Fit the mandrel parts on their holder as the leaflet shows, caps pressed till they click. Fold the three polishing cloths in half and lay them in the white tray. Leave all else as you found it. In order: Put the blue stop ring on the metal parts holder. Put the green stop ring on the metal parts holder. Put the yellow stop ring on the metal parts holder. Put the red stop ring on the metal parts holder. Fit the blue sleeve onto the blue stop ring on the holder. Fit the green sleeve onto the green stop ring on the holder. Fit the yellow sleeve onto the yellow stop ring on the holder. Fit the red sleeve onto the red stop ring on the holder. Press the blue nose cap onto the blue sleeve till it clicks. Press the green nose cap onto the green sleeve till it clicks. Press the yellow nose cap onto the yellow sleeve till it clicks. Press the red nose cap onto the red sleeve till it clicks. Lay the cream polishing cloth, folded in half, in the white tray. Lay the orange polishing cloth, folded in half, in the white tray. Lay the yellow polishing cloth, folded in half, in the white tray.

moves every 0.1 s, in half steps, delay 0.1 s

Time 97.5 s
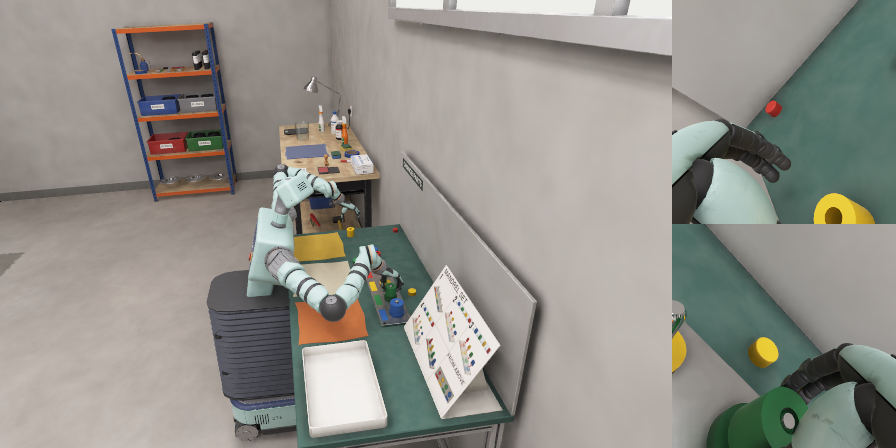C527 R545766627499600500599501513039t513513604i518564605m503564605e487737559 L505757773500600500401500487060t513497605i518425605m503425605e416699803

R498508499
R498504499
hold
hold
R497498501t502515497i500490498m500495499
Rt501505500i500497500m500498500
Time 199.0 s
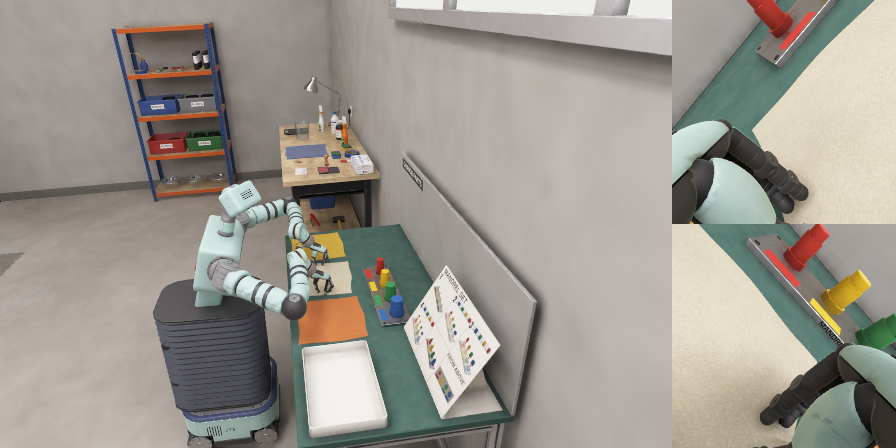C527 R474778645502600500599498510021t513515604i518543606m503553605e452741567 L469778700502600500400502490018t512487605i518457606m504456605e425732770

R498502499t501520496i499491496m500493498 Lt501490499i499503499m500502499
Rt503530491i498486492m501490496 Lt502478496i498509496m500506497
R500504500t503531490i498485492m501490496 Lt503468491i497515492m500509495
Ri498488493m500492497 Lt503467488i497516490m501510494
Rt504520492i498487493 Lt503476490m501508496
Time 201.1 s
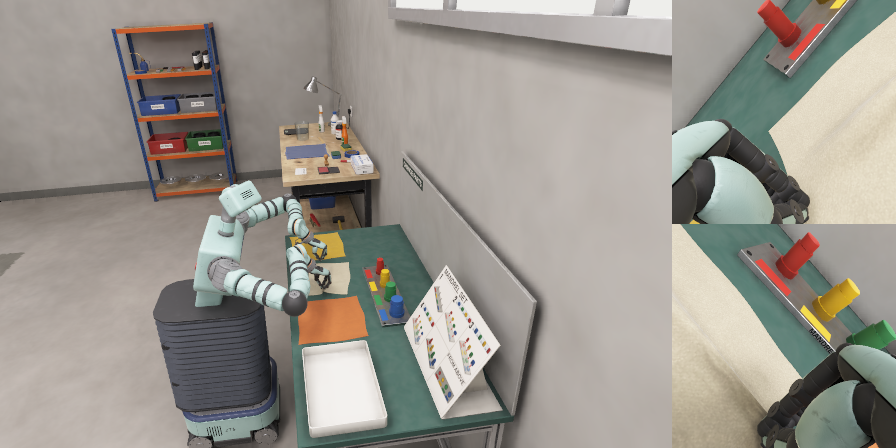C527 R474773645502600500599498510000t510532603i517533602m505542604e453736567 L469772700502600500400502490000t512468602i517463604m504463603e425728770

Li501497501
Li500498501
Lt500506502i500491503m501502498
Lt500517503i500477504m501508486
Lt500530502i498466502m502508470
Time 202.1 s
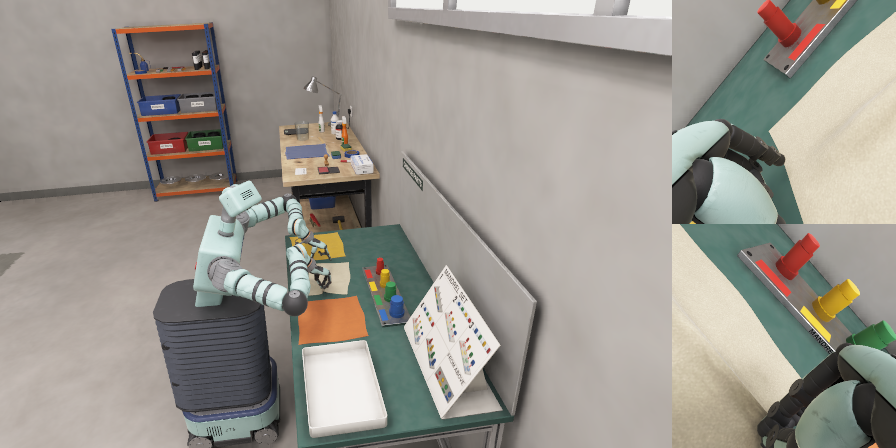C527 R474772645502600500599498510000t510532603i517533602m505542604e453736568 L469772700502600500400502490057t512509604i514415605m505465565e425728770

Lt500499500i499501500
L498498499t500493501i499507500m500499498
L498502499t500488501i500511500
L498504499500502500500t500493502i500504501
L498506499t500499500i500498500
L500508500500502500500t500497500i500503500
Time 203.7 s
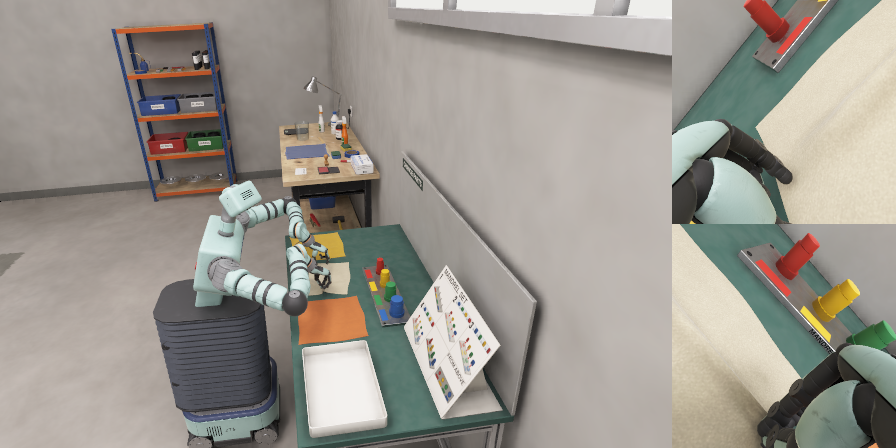C527 R474772645502600500599498510000t510532603i517533602m505542604e453736568 L469777700502600500400502494028t513489605i513433606m505463561e424732771

L498498499i500496499
L498500499
L498502499
L498504499
L498504499
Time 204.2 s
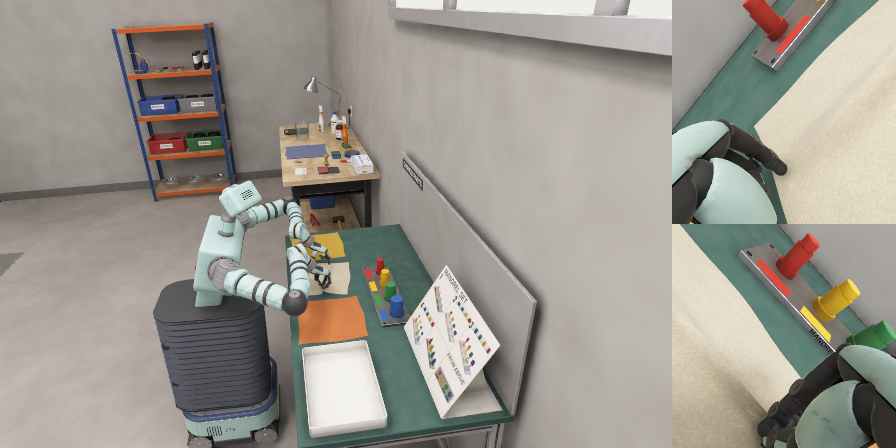C527 R474772645502600500599498510000t510532603i517533602m505542604e453736568 L470778700502600500400502494039t513496605i513426605m505463562e424732770

L498506499
R498498499
hold
L497504501
hold
hold
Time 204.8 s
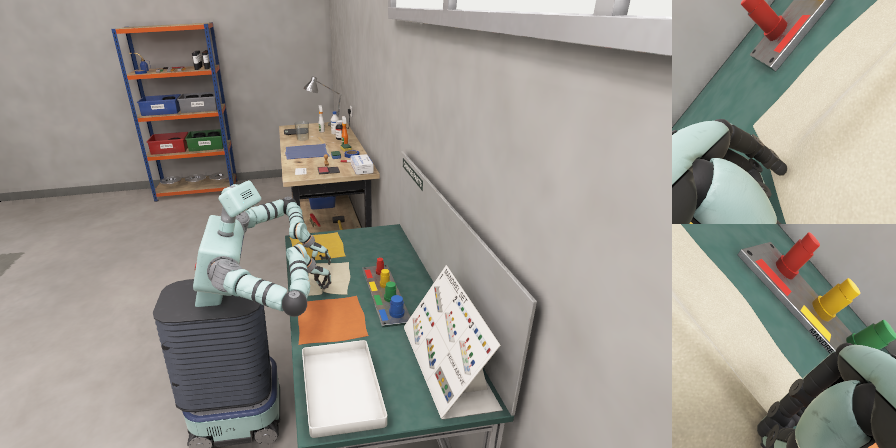C527 R474773645502600500599498510000t510532603i517533602m505542604e453736567 L470778699501600500400501494039t512496605i513426605m505463562e425733770

L498502499
hold
Lt501500499
hold
Lt501496500i500506500
L497502501t501494500
Li500506500
L498504499i500506500
Lt500494500i500505500
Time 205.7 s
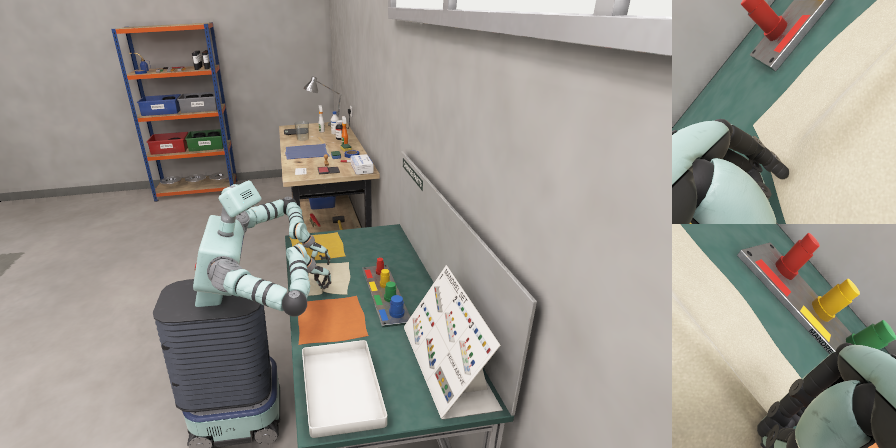C527 R474772645502600500599498510000t510532603i517533602m505542604e453736567 L469778700501600500400501494036t512495604i513430605m505463562e424733770

Lt501494501i500505500
Lt501498501i500505500
hold
Li500505500
L497504501t501499500i500505500
L497502501
Li501505500
Li501506500
hold
L496504499i500506500
Lt500494500i500505499
Lt501489500i501510498m500500498
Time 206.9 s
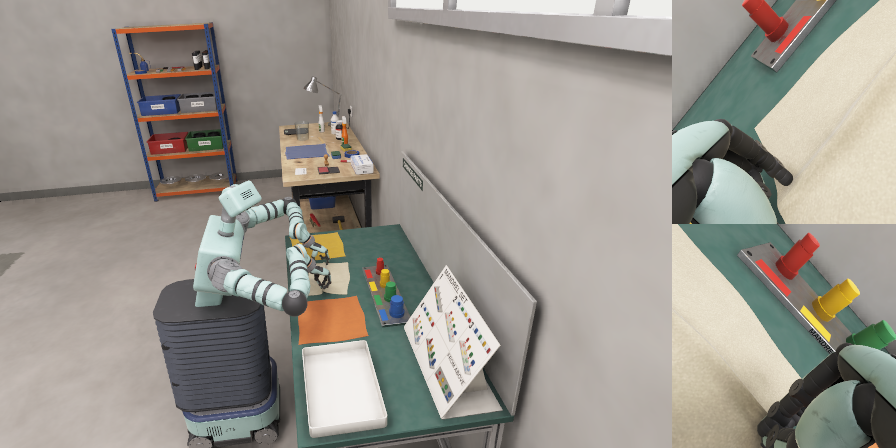C527 R474772645502600500599498510000t510532603i517533602m505542604e453736567 L470778699502600500400502494034t512497604i513437606m505463562e425733770

Lt501486500i501512497m500500497
L497504501
Li501506499m500500497
Lt501488500m500500497
Lt501488499
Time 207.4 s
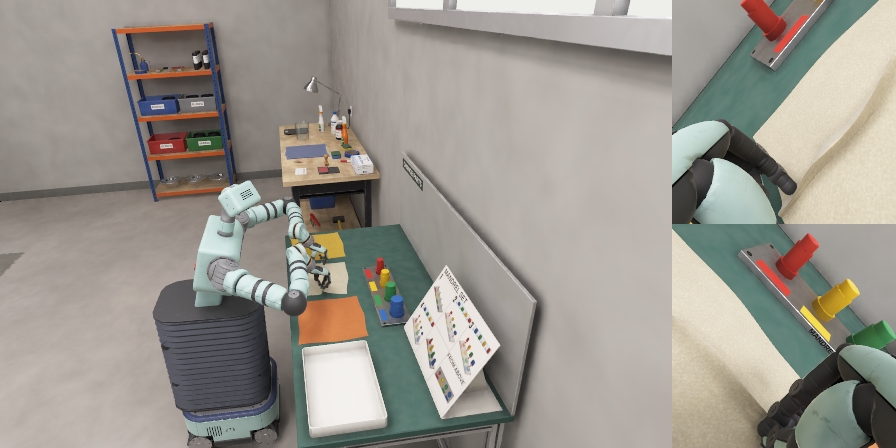C527 R474772645502600500599498510000t510532603i517533602m505542604e453736567 L469778699501600500400501494025t512493604i513448603m505463559e425733770

Lt501487499i500502500m500500497
Li500503500
L502502501t501486499m500500498
Li500503499m500500498
Lt501487499i500503499m500499498
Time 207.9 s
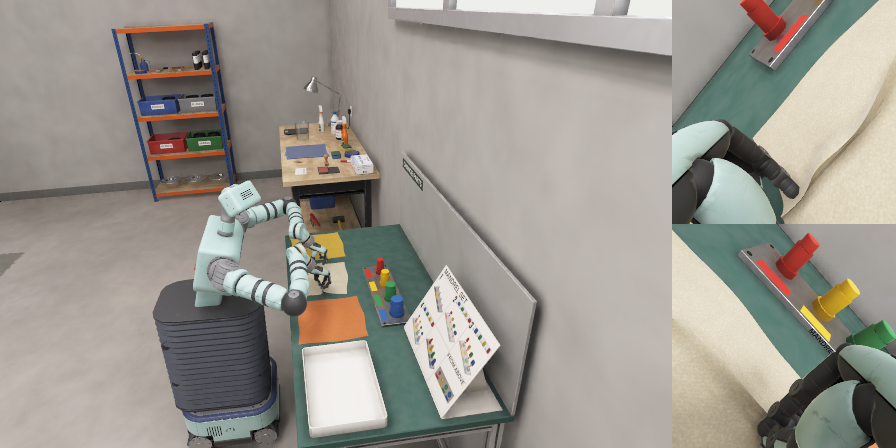C527 R474772645502600500599498510000t510532603i517533602m505542604e453736567 L469778699501600500400501494019t512489604i514452604m505463555e425733770

Lt501487499
Li500502500
L501504503t501489499i500502500
Lt501489499i500503500
Lt501488498
L502504501i500503499
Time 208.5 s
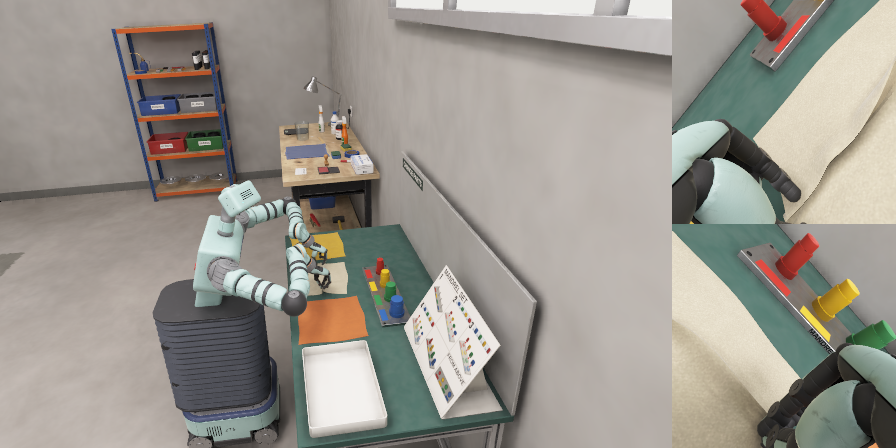C527 R474772644502600500599498510000t510532603i517533602m505542604e453736567 L469778699501600500400501494014t512485604i514455603m505462553e425733770

Lt501487498i500503499
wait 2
Li500501500
Li500501500
Lt502486497i501505498
Lt502479494i502511495
L501502503t502480494i502511495
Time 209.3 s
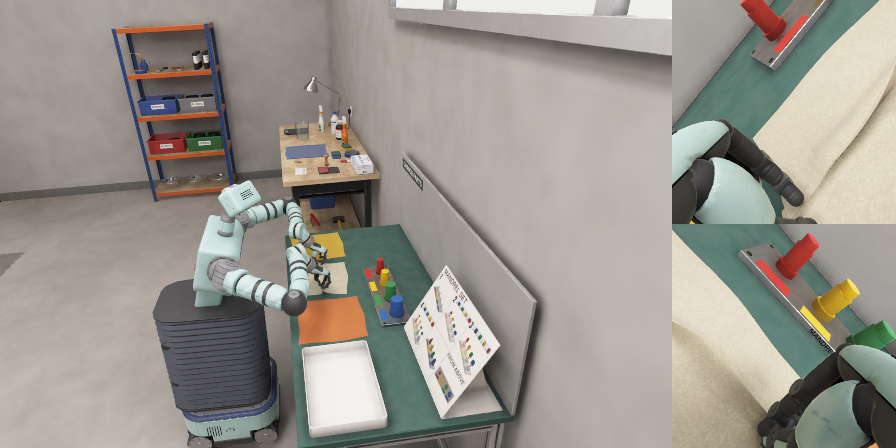C527 R474772645502600500599498510000t510532603i517533602m505542604e453736567 L469778699501600500400501494006t512480604i515460602m505462553e425733770

L500500500t502485496
Lt502487496i501507497
Lt502487496i501508497
L498496499t501500502i498492505m500501510
Lt501498502i499494504
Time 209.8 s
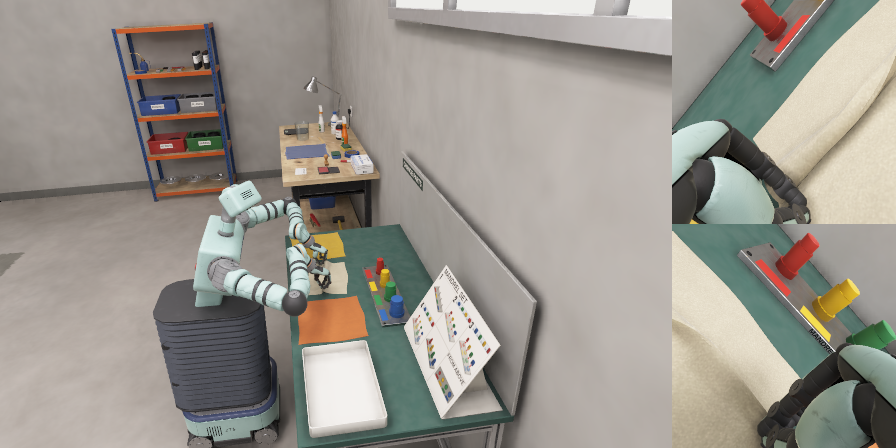C527 R474772645502600500599498510000t510532603i517533602m505542604e453736567 L469778699502600500400502494000t512471603i516464601m505462553e425733770

Lt501497502i499497502
Lt501495501i500503499
Lt500494500
Lt501493500
Lt501492499
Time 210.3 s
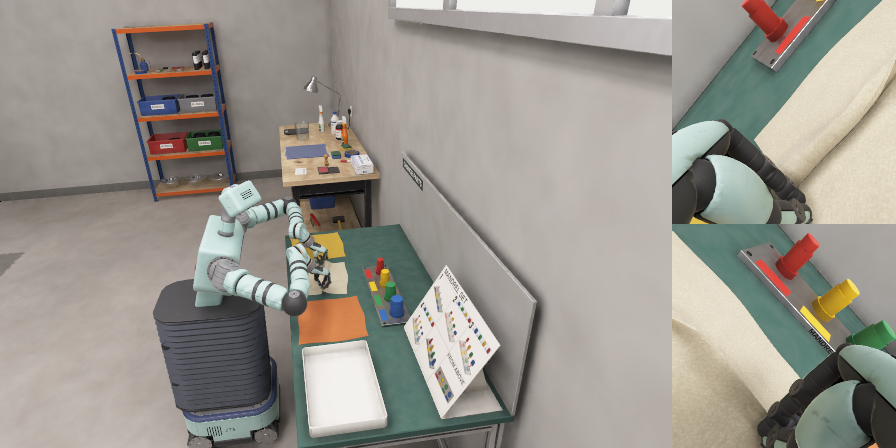C527 R474772645502600500599498510000t510532603i517533602m505542604e453736567 L469778699502600500400502494000t512469605i514459605m505463563e425733770

Lt501490498
L497504501t501488496i501506498m500500499
L492504499t503480492i503514494m500500497
L485502499t503475489i504520490
L481502500i504521489m500500497
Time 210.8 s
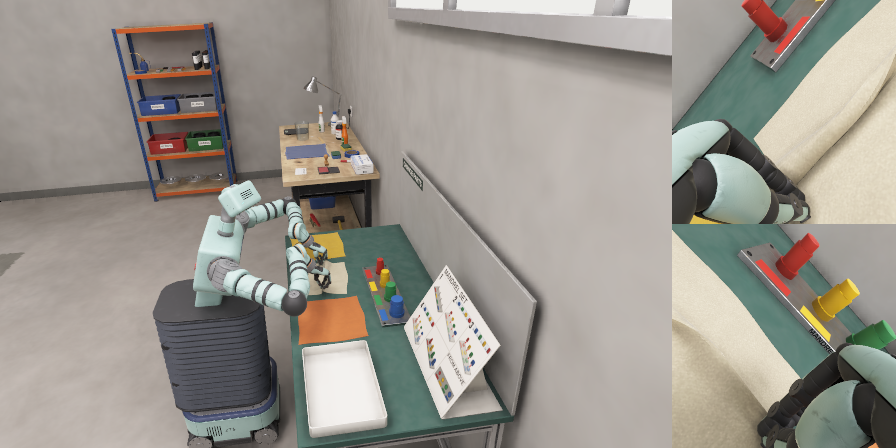C527 R474772645502600500599498510000t510532603i517533602m505542604e453736567 L468778699502600500400502494000t512466605i514459605m505463562e425733770

L479502500m500500497
L475500500
L475500500t507482492m500500497
L478498497t507485494i502511493
L480500498m500500498
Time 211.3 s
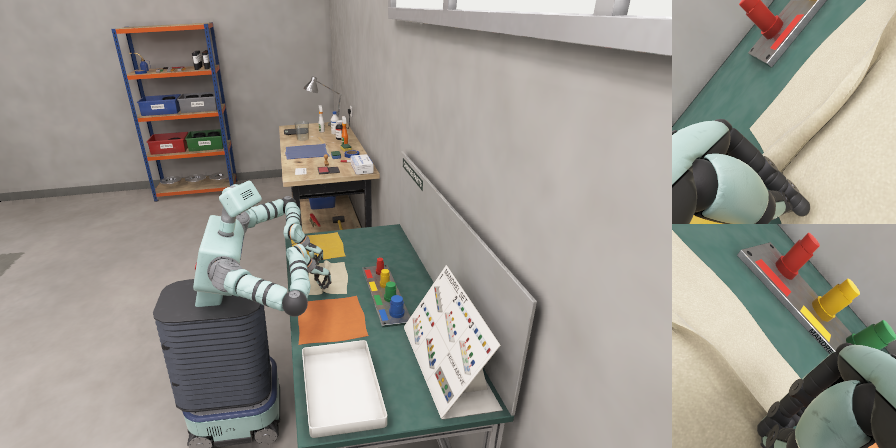C527 R474772645502600500599498510000t510532603i517533602m505542604e453736567 L463778699502600500400502494000t508456601i516468601m505463558e424732771

L480502498m500500498
L482502498m500500498
L484502499i502511494m500500498
L488502498m500500498
Lm500500498
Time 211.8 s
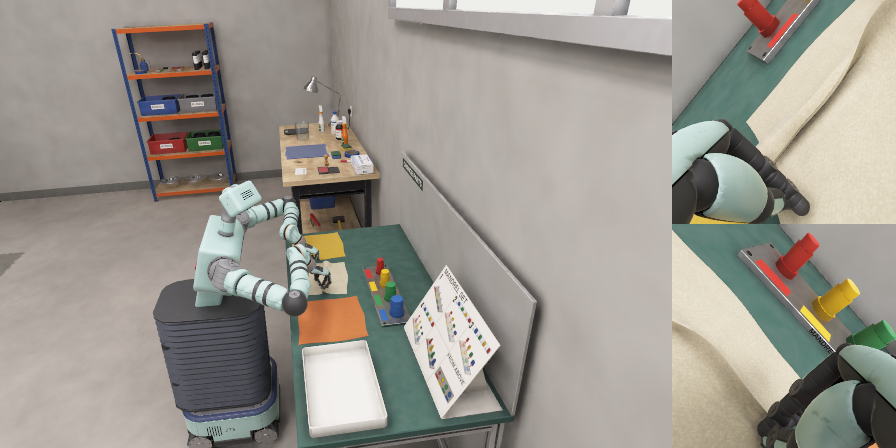C527 R474772645502600500599498510000t510532603i517533602m505542604e453736567 L459779699503600500400503494000t508454601i516467601m505461557e423732772

hold
Lt507487495i503513492
hold
L498496499t507490496i502510494m500501499
L496494501t506505501i499495501m500502501
L496488501t505522503i497478504m500503505
L498480499t505525503i497469504m500502504
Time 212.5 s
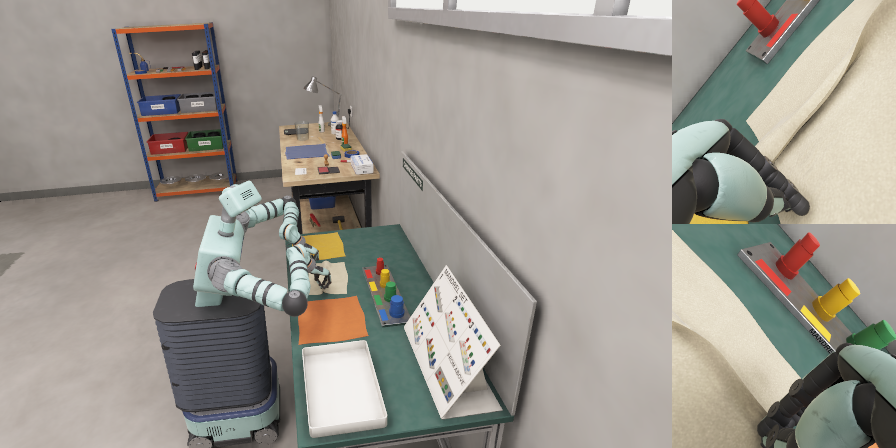C527 R474773645502600500599498510000t510532603i517533602m505542604e453736567 L459778699502600500400502494000t507456602i516467601m505460556e423732772

L504478499t505525503
L513480500t505521502m500501503
L521484500499500502500m500501502
L527492500499498502500
L529496501i500499500
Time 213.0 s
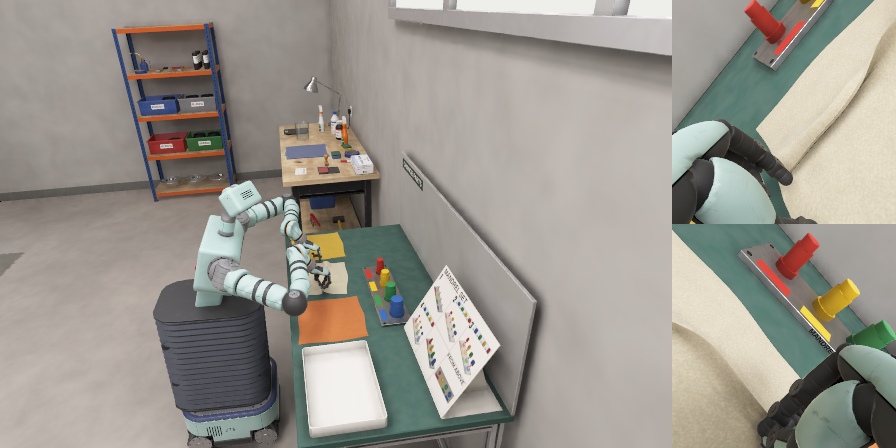C527 R474772645502600500599498510000t510532603i517533602m505542604e453736567 L461774699501600500400501494021t512483605i513436606m505463562e424729771

L528496503
L528496503499500502500
L529496501501498503500
L527498500
L523502501
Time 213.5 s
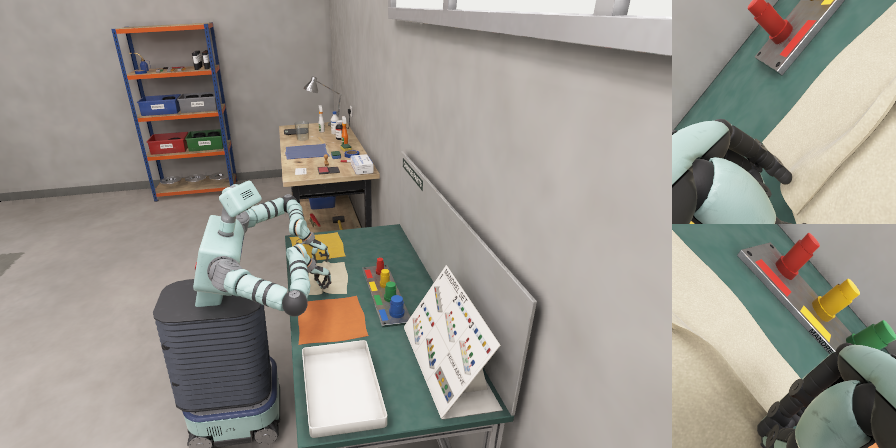C527 R474772645502600500599498510000t510532603i517533602m505542604e453736567 L470774699499600500400499492023t512486605i513436606m505463562e425729770

L516504501
L508506501
L502504501
hold
L498498499
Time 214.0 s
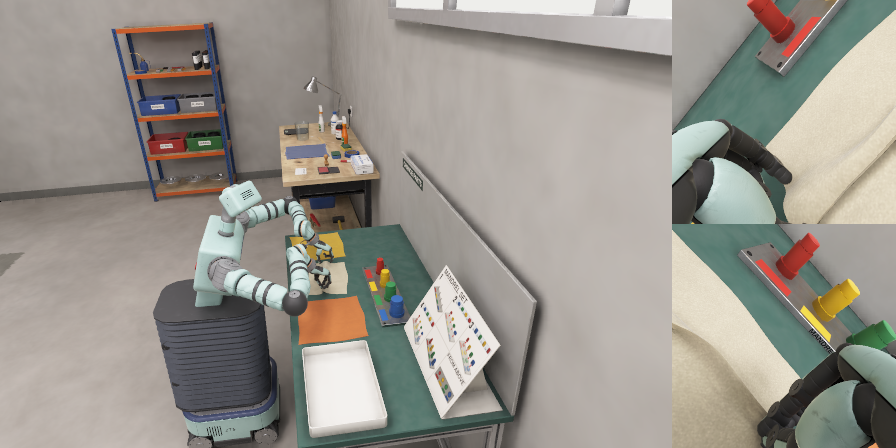C527 R474773645502600500599498510000t510532603i517533602m505542604e453736567 L474775700499600500400499492023t512486605i513436606m505463562e426731769

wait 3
L498498499
L498502499
L498504499
L498504499
L496504499
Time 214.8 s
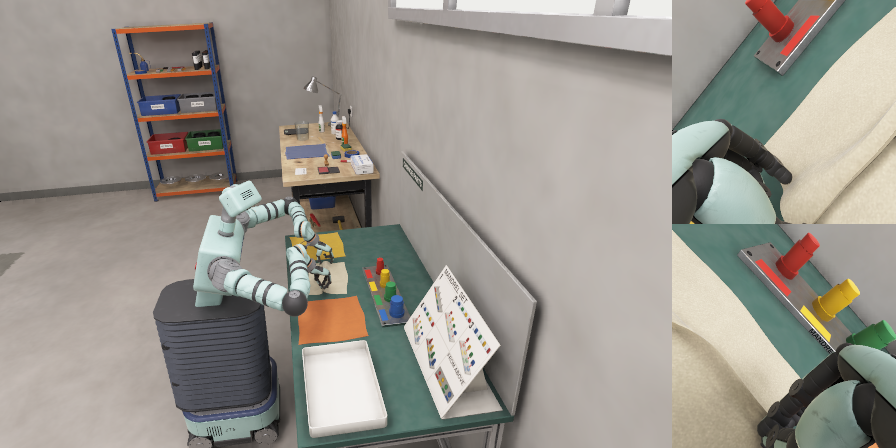C527 R474773645502600500599498510000t510532603i517533602m505542604e453736567 L474776700500600500400500492023t512486605i513436606m505463562e426732769

L496502501
L497502501
L498504499
L498504499
L498504499
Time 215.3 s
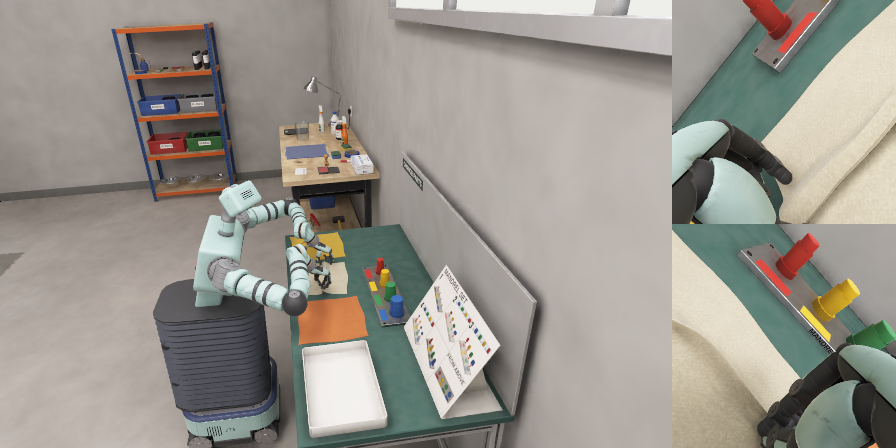C527 R474772645502600500599498510000t510532603i517533602m505542604e453736567 L474778700500600500400500492023t512486605i513436605m505463562e426733769

L498504499499500502500
Lt501500500
Li500499500
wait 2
Lt502505500i500494500
Lt502513500i500487500
Lt502521499i500479499
Lt502528497i501473498
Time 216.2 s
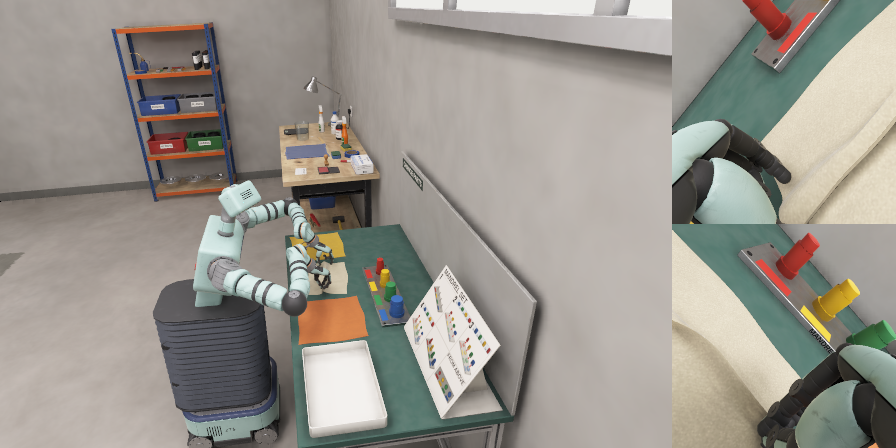C527 R474772645502600500599498510000t510532603i517533602m505542604e453736567 L474778700500600500400500492030t513491605i513434605m505463562e426733769

L500502500t501526494i502470494
Lt499511497i502475491
L500502500t499499501i502487493
Lt498493502i499503501
L496500499t499494502i499508503
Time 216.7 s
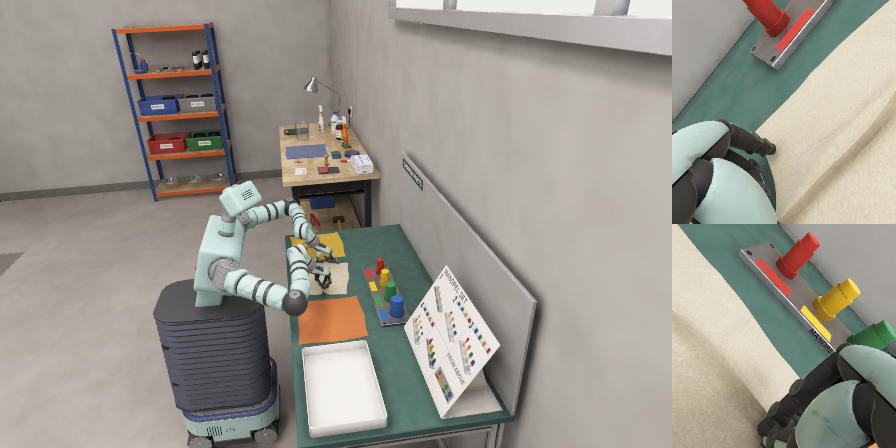C527 R474773645502600500599498510000t510532603i517533602m505542604e453736567 L474779700499600500400499492070t514515602i514403600m505463562e426733769

L496502499t499495502i498508503
L497506501t500491503i499510504m500500499
L497506501t500489504i500512504m500500497
Lt500491503i500510503
Lt500494502i500508503m500500497
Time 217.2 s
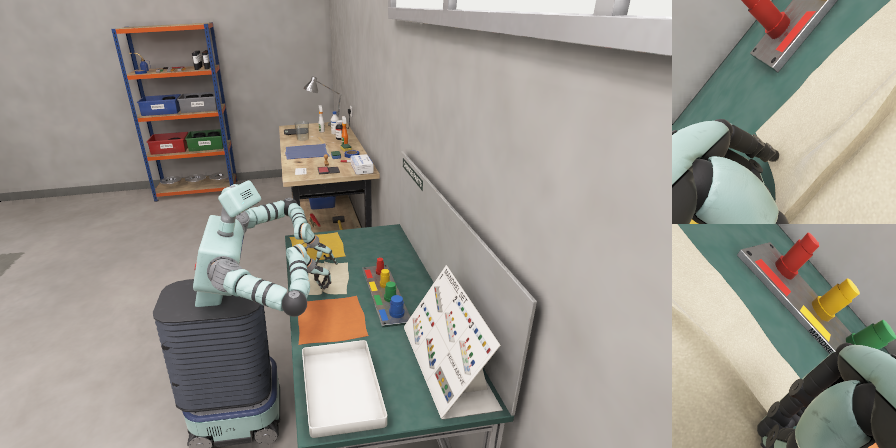C527 R474772644502600500599498510000t510532603i517533602m505542604e453736567 L474779699500600500400500492062t512511603i513409603m505463560e426734769

Li500505502m500500497
Lm500500498
Lt500496501
L498498499500500500500i500503501m500500501
Lt500497501m500500502
L496498499499502502500t500494502i500506502
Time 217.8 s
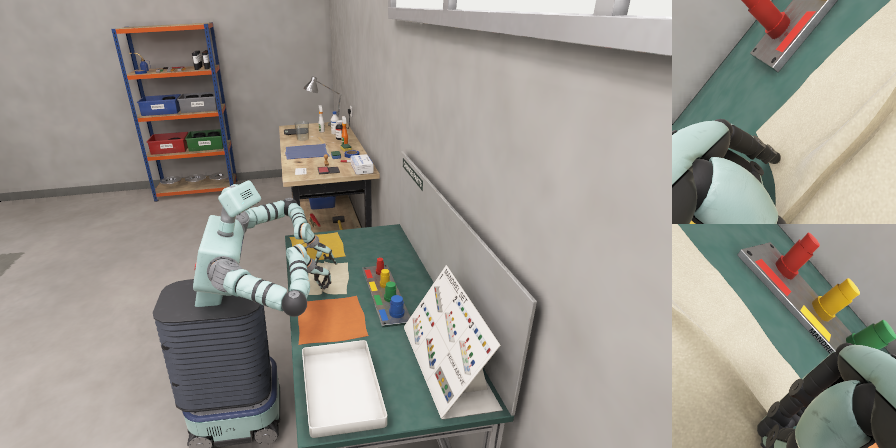C527 R474773645502600500599498510000t510532603i517533602m505542604e453736567 L474778699500600500400500492060t513510603i512412604m505463557e426733769

L494492498i500505502
L494488498500504500500t500496501i501504501
L494484498
L496484499499502497500t500505499i500494499m500500503
L497486497499502497500i500493498
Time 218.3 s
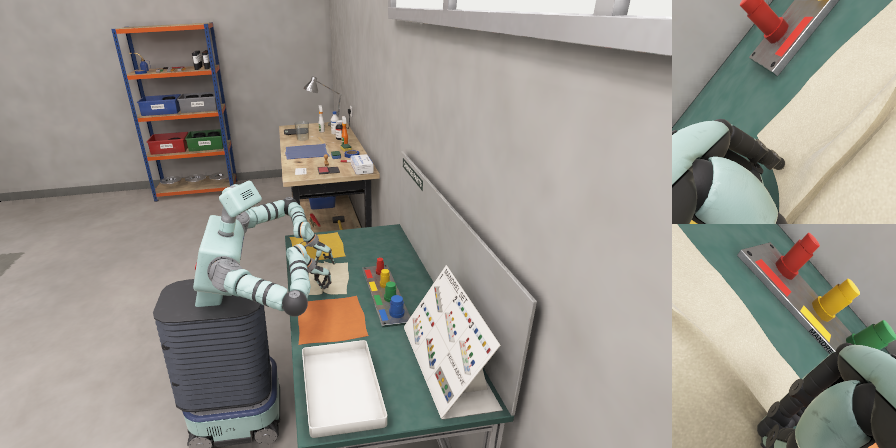C527 R474772645502600500599498510000t510532603i517533602m505542604e453736567 L473777699499600500400499494051t513505605i513419606m505463559e426732769

L496490499
hold
hold
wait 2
Li501500500m500500508
Li503499500m499490528
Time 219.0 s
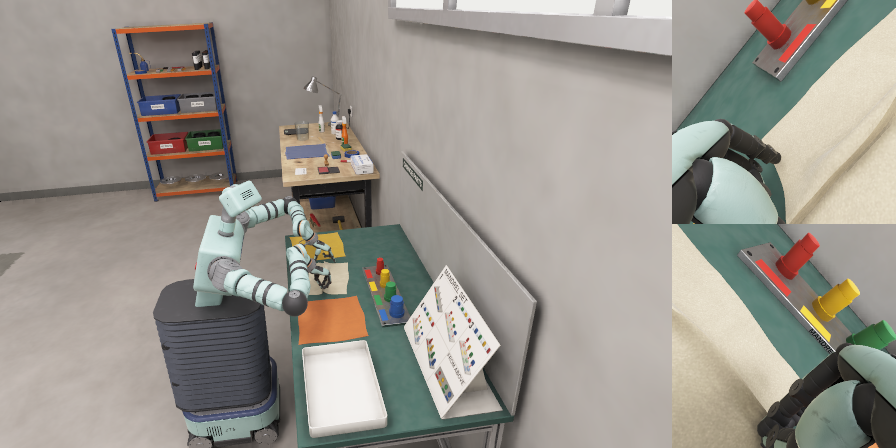C527 R474772645502600500599498510000t510532603i517533602m505542604e453736567 L473775699500600500400500495060t513510603i513412604m505463562e426731769

Li504499500m498466540
Lt500501500i504499500m499454534
Lm499458517
Lm500474503
Lm500487500
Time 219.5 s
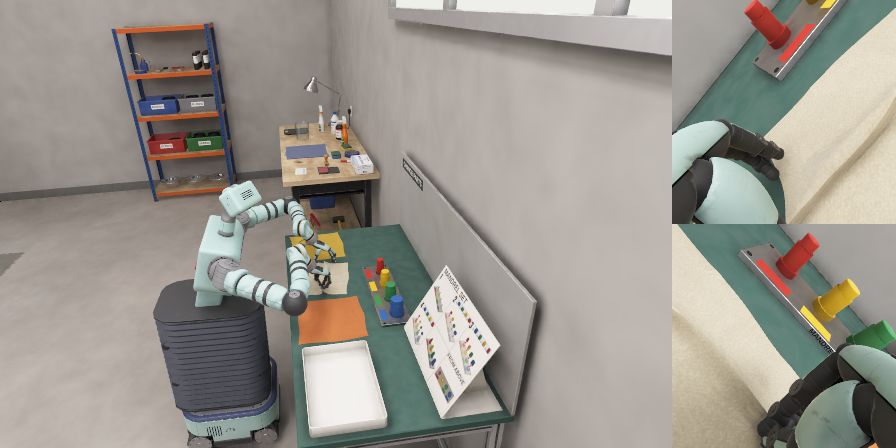C527 R474772645502600500599498510000t510532603i517533602m505542604e453736567 L473775699500600500400500495080t513511603i518411604m503419606e426731769

hold
Lt500495501i500505501m500507500
Lt500490501i500510501m500512499
Lt500486501i500512501m500511500
Lt500487500i500512500m500511500
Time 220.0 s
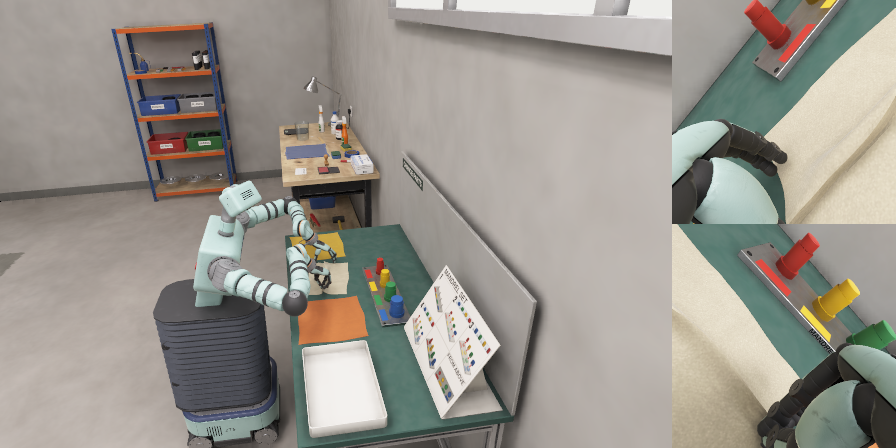C527 R474772645502600500599498510000t510532603i517533602m505542604e453736567 L473775699500600500400500495072t513504604i518418606m503420605e426731769

Lt500488500i500511500m500507500
Li500505500
Lt500497500i500501500m500501500
Lt500497500i500501500m500501500
Lt501486498i500510499m500505499
Lt500499500i500501500m500502500
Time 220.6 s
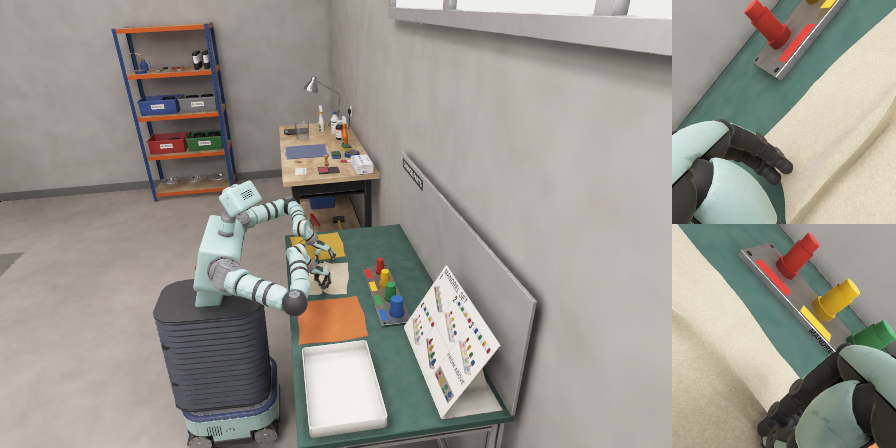C527 R474773645502600500599498510000t510532603i517533602m505542604e453736567 L473775699500600500400500495050t513491604i518429606m503428605e426731769

Li500501500m500502500
Li500497500
Li500499500
hold
Lt500501500
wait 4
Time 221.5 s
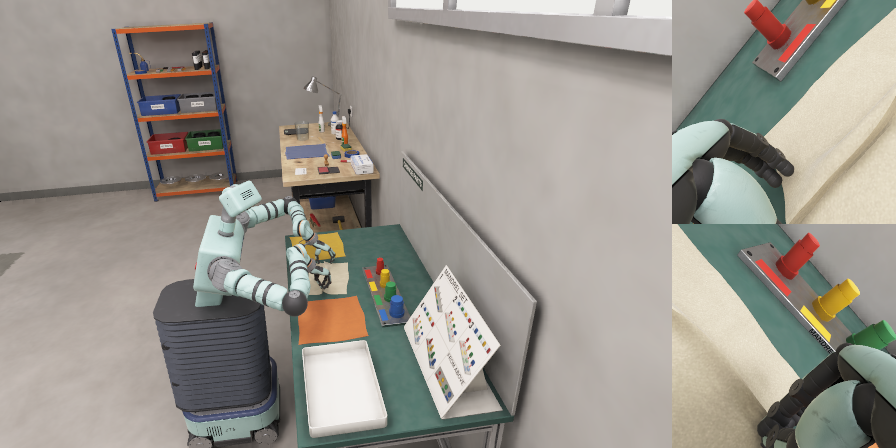C527 R474773645502600500599498510000t510532603i517533602m505542604e453736567 L473775699500600500400500495046t513490604i518432605m503431605e426731769

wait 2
L497496497
L493494496501502498500
L491494495
L490496497501502498500
L490500497
L492504498
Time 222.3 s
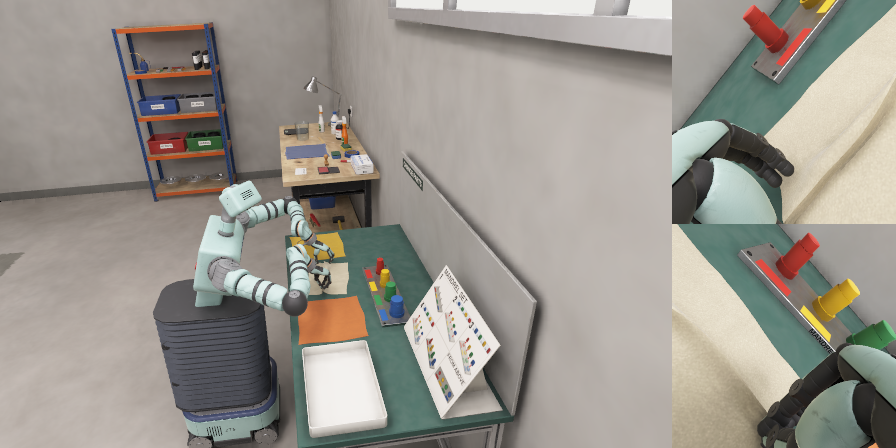C527 R474773645502600500599498510000t510532603i517533602m505542604e453736567 L472775698502600500400502497046t513490604i518432605m503431605e426731769

L496506499
L498506499
L498504499
hold
L498498499
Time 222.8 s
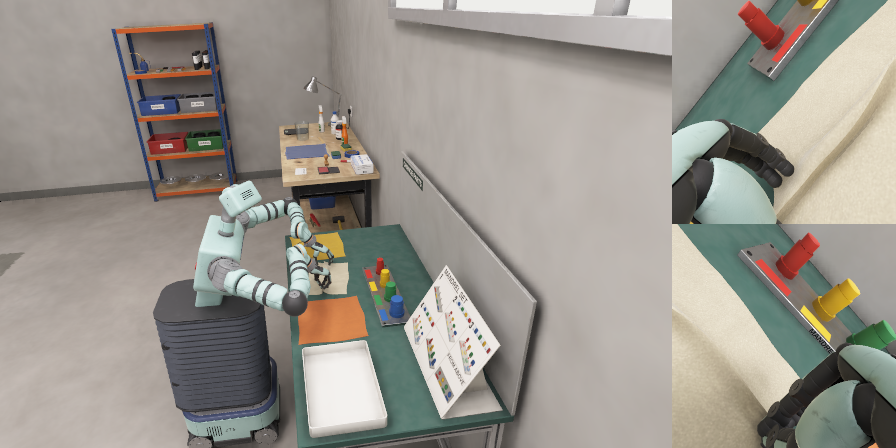C527 R474773645502600500599498510000t510532603i517533602m505542604e453736567 L471777698502600500400502497046t513490604i518432605m503431605e426733769

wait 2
L498498499
L498500499
L498504499
L498506499
L498506499
